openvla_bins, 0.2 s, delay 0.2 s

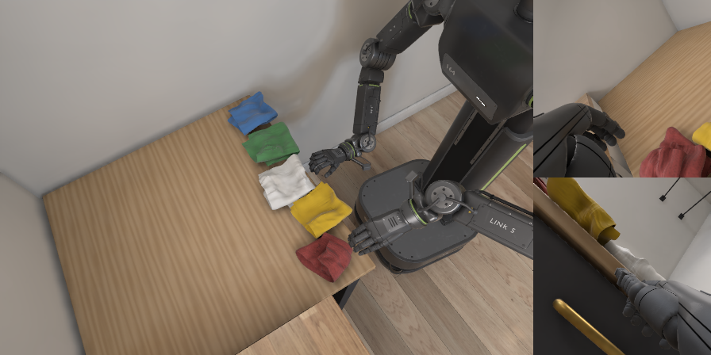R 167 -7 1217, -68 67 30, -53 -15 -84, 0, tips 54 81 67, 20 68 88, 4 71 93, -11 66 89, -27 58 77. L 233 135 849, -17 48 86, 92 -23 31, 68, tips 12 1 105, 18 -79 105, 3 -80 105, -11 -80 102, -23 -80 90. Base. Camera 1802, -9 -48 -87

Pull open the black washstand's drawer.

121 134 131 128 126 125 0 128 128 128 128 128 128 128 128 128 128 128 128 128 128 128 128 128 128 128 128 128 216 128 128 128 128 128 128 128 128 128 128 128 128 128 128 128 128 128 128
